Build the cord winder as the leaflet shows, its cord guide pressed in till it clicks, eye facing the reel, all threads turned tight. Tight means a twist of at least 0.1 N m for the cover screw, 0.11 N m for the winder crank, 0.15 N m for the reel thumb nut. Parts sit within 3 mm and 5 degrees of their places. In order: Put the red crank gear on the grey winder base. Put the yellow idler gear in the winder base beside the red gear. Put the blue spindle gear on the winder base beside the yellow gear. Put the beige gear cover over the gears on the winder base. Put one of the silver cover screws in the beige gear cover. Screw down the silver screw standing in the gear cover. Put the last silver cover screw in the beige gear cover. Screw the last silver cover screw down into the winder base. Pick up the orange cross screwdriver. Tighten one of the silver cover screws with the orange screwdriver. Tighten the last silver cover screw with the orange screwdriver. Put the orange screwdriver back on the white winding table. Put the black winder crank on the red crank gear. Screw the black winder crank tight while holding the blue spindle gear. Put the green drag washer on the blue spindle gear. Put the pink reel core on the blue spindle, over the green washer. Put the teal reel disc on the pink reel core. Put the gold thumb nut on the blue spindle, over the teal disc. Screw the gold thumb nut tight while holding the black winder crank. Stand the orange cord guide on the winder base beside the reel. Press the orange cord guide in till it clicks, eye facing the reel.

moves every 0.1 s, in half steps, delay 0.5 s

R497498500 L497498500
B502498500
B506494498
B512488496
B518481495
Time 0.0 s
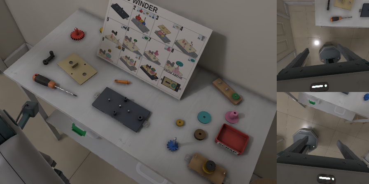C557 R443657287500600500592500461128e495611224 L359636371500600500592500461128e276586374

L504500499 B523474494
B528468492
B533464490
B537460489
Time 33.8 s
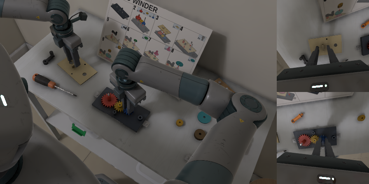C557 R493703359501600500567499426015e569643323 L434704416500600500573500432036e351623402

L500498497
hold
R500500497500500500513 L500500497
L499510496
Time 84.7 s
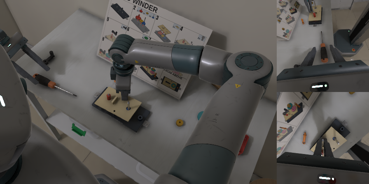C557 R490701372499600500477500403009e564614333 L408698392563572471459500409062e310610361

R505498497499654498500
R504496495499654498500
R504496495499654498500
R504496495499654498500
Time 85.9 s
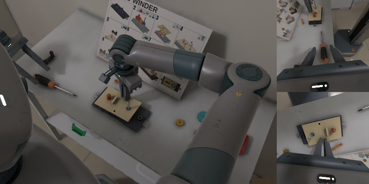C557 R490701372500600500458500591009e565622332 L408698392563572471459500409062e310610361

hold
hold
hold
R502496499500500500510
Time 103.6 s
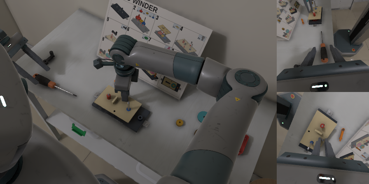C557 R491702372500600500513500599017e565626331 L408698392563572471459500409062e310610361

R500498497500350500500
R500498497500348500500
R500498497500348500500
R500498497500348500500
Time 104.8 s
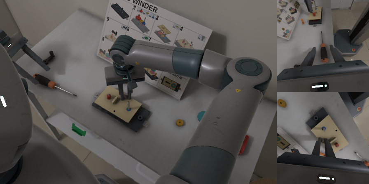C557 R491702372500600500411500454017e564616333 L408698392563572471459500409062e310610361

R500498497500348500500
R500498497500348500500
R500498497500356500500e492486506
R500498497500394500500
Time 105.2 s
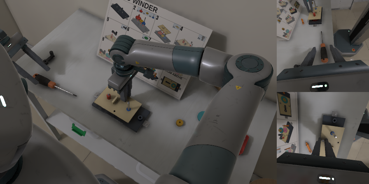C557 R491702372500600500464500407017e564614333 L408698392563572471459500409062e310610361

hold
R502498499500474500500
hold
hold
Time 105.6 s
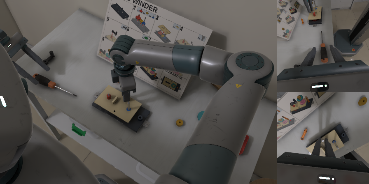C557 R491702372500600500543500410017e564612333 L408698392563572471459500409062e310610361

hold
R500498497500500500483
hold
hold
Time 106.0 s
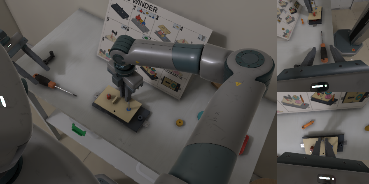C557 R491702372500600500572500431017e563611334 L408698392563572471459500409062e310610361

hold
R502498496500508500500
R502498496500546500500
R502498496500590500500
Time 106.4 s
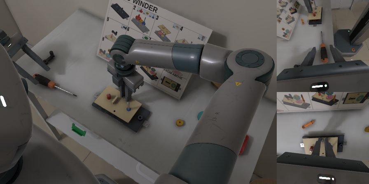C557 R490702372500600500573500431009e563611334 L408698392563572471459500409062e310610361

R502498496499626498500
R502498496500642500500
R502498496500650500500e500508500
R500498497500652500500
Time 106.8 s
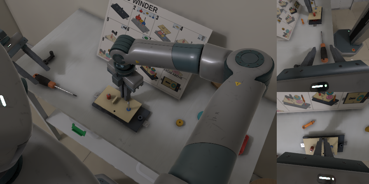C557 R490702372500600500569500427009e563612334 L408698392563572471459500409062e310610361

R500498497500652500500
R499498498500652500500
R500498500502652499500
R500498500502652499500
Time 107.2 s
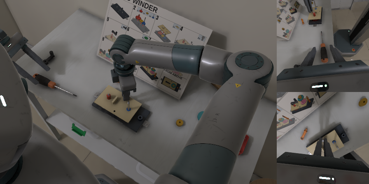C557 R491702372500600500505500400009e564613333 L408698392563572471459500409062e310610361

R503498500502652499500
R503498500502652499500
R503498500502652499500
R504498499502652499500e500518497
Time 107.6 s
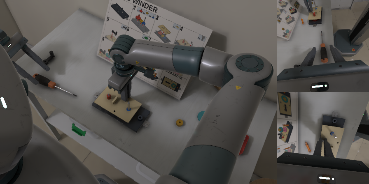C557 R491702372500600499431500428009e564615333 L408698392563572471459500409062e310611360

R504498499502652499500
R504498499502654499500
R503498498500654500500e499518498
R503498498500652500500
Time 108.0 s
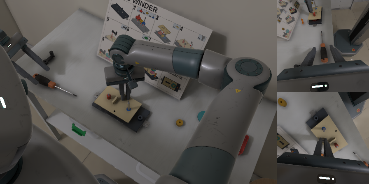C557 R490702372500600500400500501009e564619333 L408698392563572471459500409062e310611360

R502498496500652500500
R502498496500644500500
R500498497500608500500
hold
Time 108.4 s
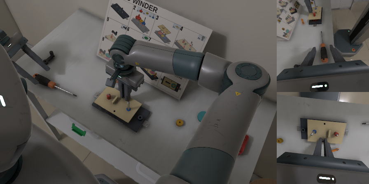C557 R490702372500600500440500580009e565622332 L408698392563572471459500409062e310610361

R502498499500528500500
hold
hold
hold
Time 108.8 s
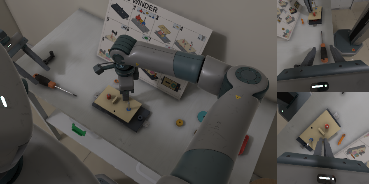C557 R491702372500600500507500600009e565625331 L408698392563572471459500409062e310611361

R502498499500502500511
hold
R500498497
hold
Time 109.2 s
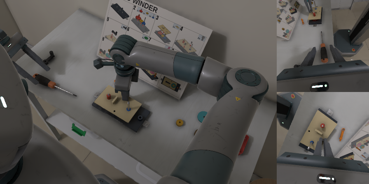C557 R491702372500600500514500599009e565626331 L408698392563572471459500409062e310611361

hold
hold
R502496499502498499500
R512482499500488497500
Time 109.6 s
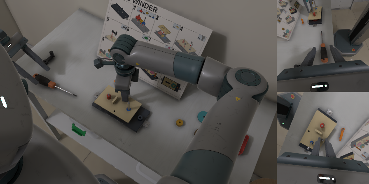C557 R491702372500600500514500599020e565626331 L408698392563572471459500409062e310611361

R530466498501474494503
R570456495500450490500
R609458492501426487505
R642466486503410483500
R658474482505404482500e591442424
R665480477507404483500 Le502498503
R666486476507404483500
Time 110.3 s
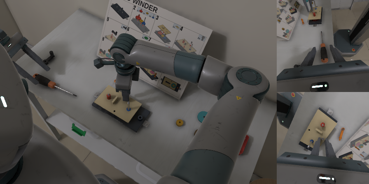C557 R493699372502600500506500600023e567622330 L408698392563572471459500409062e310611361

R666492476511404485500
R666496479512406486500
R666502486514408488500
R663504496515412490500
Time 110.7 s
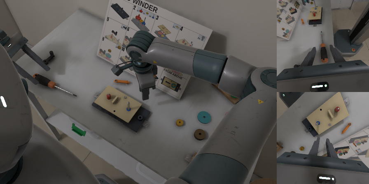C557 R514694371509599505461499592028e581613319 L408698392563572471459500409062e310611360

R661508510516416491500
R658510523514420492500e548498388
R653514544514428495500
R648516562512436496500
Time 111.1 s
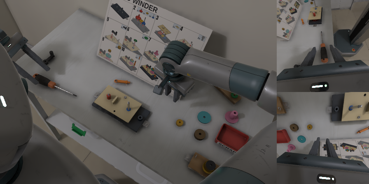C557 R541693368511598516420499561028e597609298 L408698392563572471459500409062e310610361

R636518578512448499500
R621520586510460498500
R593522577509474499500
R564522560506484498500
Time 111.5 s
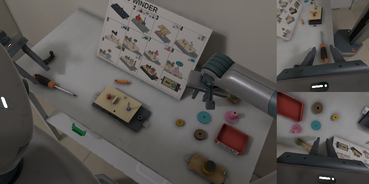C557 R565695370505596527402500520028e606609280 L408698392563572471459500409062e310610361

R537516535
hold
R506502505
hold
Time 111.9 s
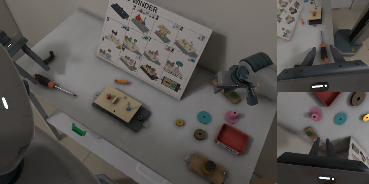C557 R586698382497594533400499492028e605613280 L408698392563572471459500409062e310610361

hold
hold
R498510501
R497522502
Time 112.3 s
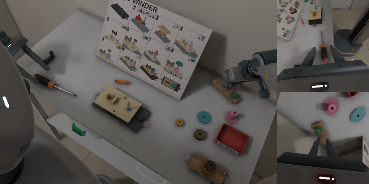C557 R593700388496594534401500487028e604615283 L408698392563572471459500409062e310610360

R497528502
R498528501e493512515
hold
hold
hold
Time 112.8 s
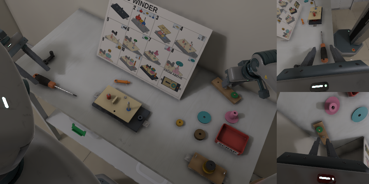C557 R593702389496594534401500487028e604616284 L408698392563572471459500409062e310610360

R500500497500500500472
R500500497
hold
hold
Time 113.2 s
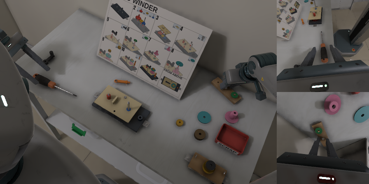C557 R592705389496594534401500487028e603617285 L408698392563572471459500409062e310610361

hold
hold
R499476496
R494452495500492500500
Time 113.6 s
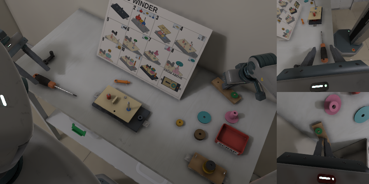C557 R592705389496594534401500487009e603618285 L408698392563572471459500409062e310610361

R466422490500460500500
R430406481500422500500
R392402471500392500500
R366408462498378501500
R351418455498372501500
R342430452500370503500e482480547
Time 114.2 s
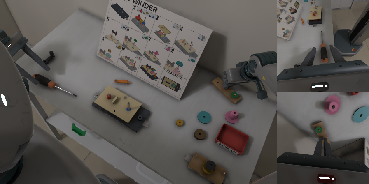C557 R591700389494594534402500482009e604615284 L408698392563572471459500409062e310610361

R340440449500370503500e473480558
R340446449500372503500
R337454446498374501500
R339460444498374501500
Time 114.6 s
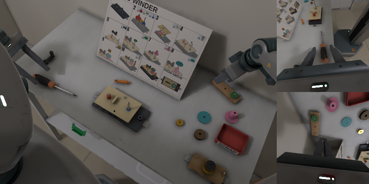C557 R573686384477594524429501429009e604610284 L408698392563572471459500409062e310610361

R342466445498374501500
R344474445498374501500
R344482445498374501500e416494613
R346492447498374501500e400492619
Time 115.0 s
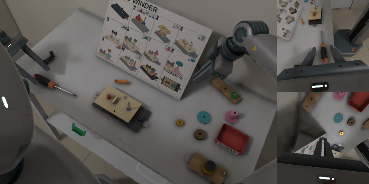C557 R545677375466594501499501400009e599607294 L408698392563572471459500409062e310610361

R348502448500372500500
R351516451500372500500
R357534453500374500500
R366556459498378501500
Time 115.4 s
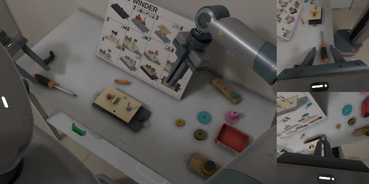C557 R523673368472594481556500417009e589606310 L408698392563572471459500409062e310610361

R385582466498394501500
R407600472500412500500
R437598480501442502500
R464580486501466502500e453544521
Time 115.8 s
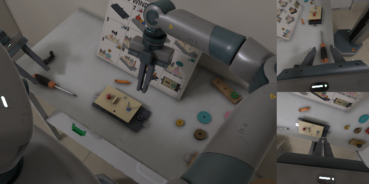C557 R499675361491594467596500472009e571607328 L408698392563572471459500409062e310611360

R484552494
hold
hold
hold
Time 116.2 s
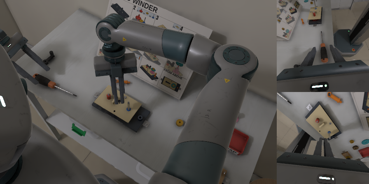C557 R483689356509594466597499524009e552616340 L408698392563572471459500409062e310611361

hold
hold
hold
R499508496
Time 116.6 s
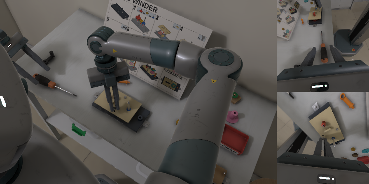C557 R481696356510594467595500530009e550619341 L408698392563572471459500409062e310610361

R498516494
R498524494
R499524496
R500518497
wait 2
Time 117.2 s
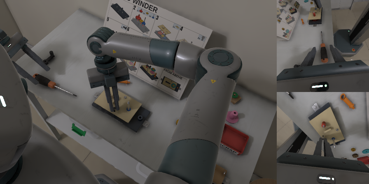C557 R481697356510594467595500530009e550620341 L408698392563572471459500409062e310610361

hold
R499504498502544499500
R496504498502590499500
R494504499501628502500
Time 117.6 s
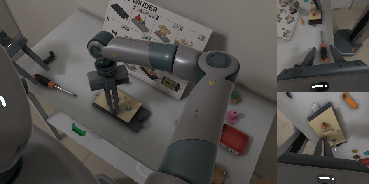C557 R481700355510594467595500530009e549622341 L408698392563572471459500409062e310610361

R494504499501642502500
R496502501500648500500
R496502501500648500500e587514436
R497502502500646500500
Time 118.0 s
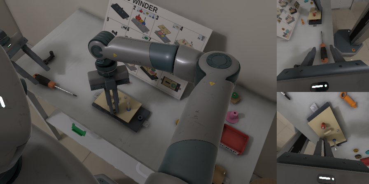C557 R481700355505594466599499513009e552623339 L408698392563572471459500409062e310610361

R497502502500642500500
R498502504498636501500
R500502503498628501500e547522452
R500502503498624501500e535536459
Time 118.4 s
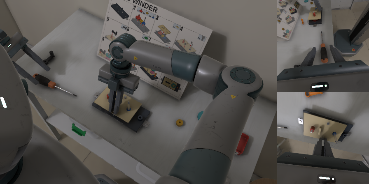C557 R480700356480594473580500440009e566626330 L408698392563572471459500409062e310610361

R500502503498622501500
R502502503498620501500
R502502503500622503500
R504502502500622503500
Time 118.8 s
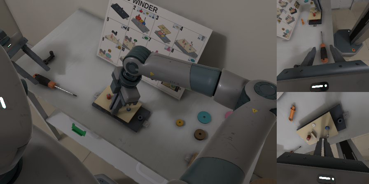C557 R479700356467594494518501402009e577627321 L408698392563572471459500409062e310610361

R504502502500626503500
R504502502500630503500
R506502501501634502500
R506502501501640502500e408572543
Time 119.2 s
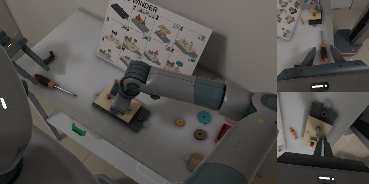C557 R479700357470594516455501411009e579634317 L408698392563572471459500409062e310611361

R506502498501644502500
R506502498501640502500
R505502497501634502500e398560535
R505502497501628502500e416506547
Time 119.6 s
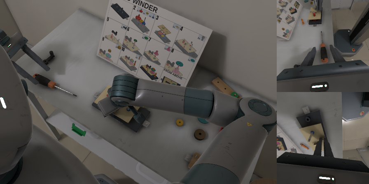C557 R480700358490594532405501468009e572643320 L408698392563572471459500409062e310611361

R504502495503626500500e433460557
R505502494503628500500e445432561
R504502492503636500500e450430554
R503502493503622500500e461438542
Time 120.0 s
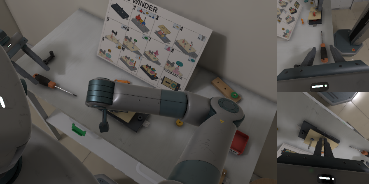C557 R481700358512594532405501532009e555654327 L408698392563572471459500409062e310610361

R501502494503586500500
hold
hold
hold
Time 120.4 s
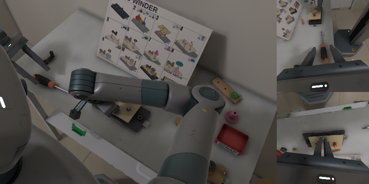C557 R482700357531594514456501590009e545647336 L408698392563572471459500409062e310611361

hold
hold
R500502497500500500510
R500502497500500500508
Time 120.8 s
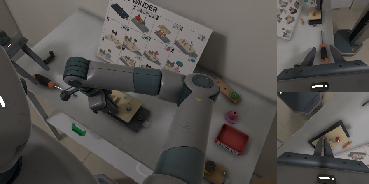C557 R482700357534594506482500598009e542642339 L408698392563572471459500409062e310610361

hold
hold
hold
hold
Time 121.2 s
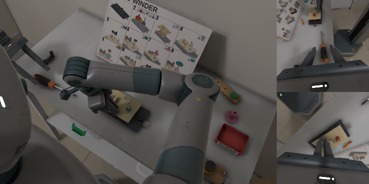C557 R482700357534594506482500598018e542642339 L408698392563572471459500409062e310610361

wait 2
R499498498500480503500e513462508
R499498498497436510500e541406510
R499498498493394517500e568390499
R499498496488366521500
R498500494482360520500
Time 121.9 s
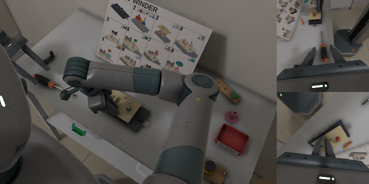C557 R482700357534594506482500598017e542642339 L408698392563572471459500409062e310610361

R497500495481364515500e577470463
R496498498481370511500
R496500498479372508500
R496498498479372505500
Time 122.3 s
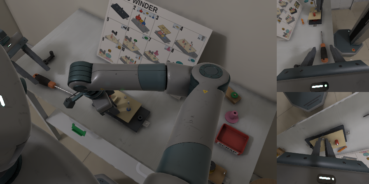C557 R482701357520597516434501575017e550629339 L408698392563572471459500409062e310610361

R498500497478368501500
R498500497478366496500
R499498498481362494500
R498498497488358494500
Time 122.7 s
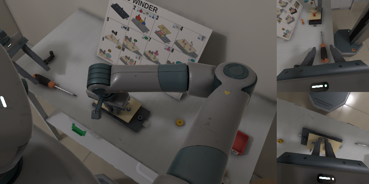C557 R481701357505599514403501522017e561624334 L408698392563572471459500409062e310610361

R499498498495352496500
R500498497497350500500e493468507
R500498497500348500500
R500498497500348500500
